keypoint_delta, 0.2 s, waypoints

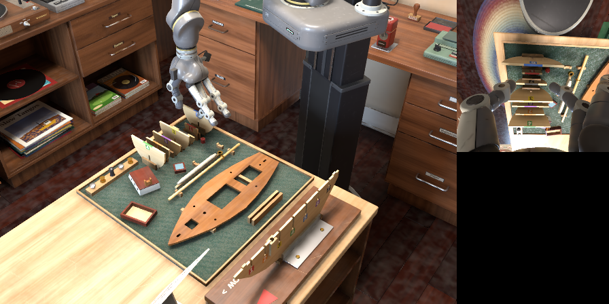R -140 867 1245, -2 100 -7, 77 -3 -64, 66, tips 0 -46 176, 30 125 157, 0 43 178, -30 125 157. Base. Camera 1806, -2 64 76, 100 2 0

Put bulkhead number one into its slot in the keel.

R500529499504499498497499504t500500500i500500500m500500500r500500500
